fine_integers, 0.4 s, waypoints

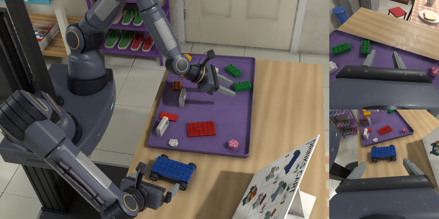R 449 -308 120, 15 81 -57, 98 -19 0, 110. L 604 154 86, 78 23 -58, 28 -96 0, 50. Base. Camera 691 -958 1093, -21 68 -71, 97 22 -7
44879,-30806,11988,-18165,-15027,-9502,11000,60445,15406,8568,-26532,-3821,-13660,4970,0,0,0

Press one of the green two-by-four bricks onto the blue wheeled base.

44906,-30780,11980,-18164,-15026,-9499,11000,64256,24887,6581,-25583,-5150,-13901,4970,25,-9,-3
